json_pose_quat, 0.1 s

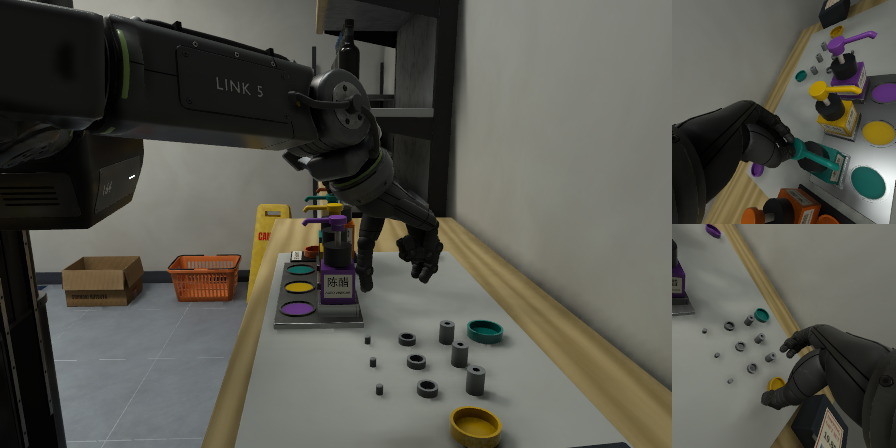R 501 -290 1035, 0 0 -100, 93 38 0, 59, tips 13 3 104, 20 75 105, 5 75 105, -8 33 55, -18 32 50. L 482 171 1056, 0 0 -100, -77 63 0, 2, tips 13 -33 103, 19 -48 105, 5 -47 105, -8 -34 52, -18 -33 47. Base. Camera 379 -780 1217, 11 96 -24, 99 -11 0
{"right": {"position": [0.501, -0.290, 1.035], "rotation": [0.001, 0.558, 0.830, 0.001], "gripper": 0.059, "thumb": [0.013, 0.003, 0.104], "index": [0.020, 0.075, 0.105], "middle": [0.005, 0.075, 0.105], "ring": [-0.008, 0.033, 0.055], "little": [-0.018, 0.032, 0.050]}, "left": {"position": [0.482, 0.171, 1.056], "rotation": [0.001, 0.427, -0.904, 0.002], "gripper": 0.002, "thumb": [0.013, -0.033, 0.103], "index": [0.019, -0.048, 0.105], "middle": [0.005, -0.047, 0.105], "ring": [-0.008, -0.034, 0.052], "little": [-0.018, -0.033, 0.047]}, "base": [0.000, 0.000, 0.000]}

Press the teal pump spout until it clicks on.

{"right": {"position": [0.501, -0.290, 1.034], "gripper": 0.060, "middle": [0.005, 0.074, 0.105], "little": [-0.017, 0.032, 0.050]}, "left": {"position": [0.481, 0.170, 1.061], "gripper": 0.004, "thumb": [0.013, -0.030, 0.104], "index": [0.020, -0.049, 0.105], "middle": [0.005, -0.048, 0.105], "ring": [-0.008, -0.034, 0.054], "little": [-0.017, -0.033, 0.049]}}
